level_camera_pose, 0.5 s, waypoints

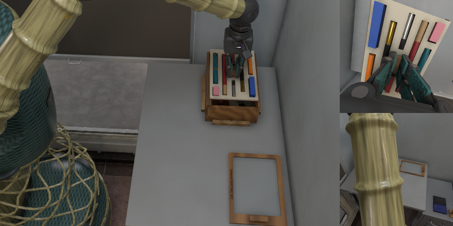R 190 947 926, 0 100 0, -100 0 7, 11. Camera 1074, -1 78 62, 100 1 0
R548737482500600500400500507011

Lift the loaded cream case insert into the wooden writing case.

R548741481500600500400500506000
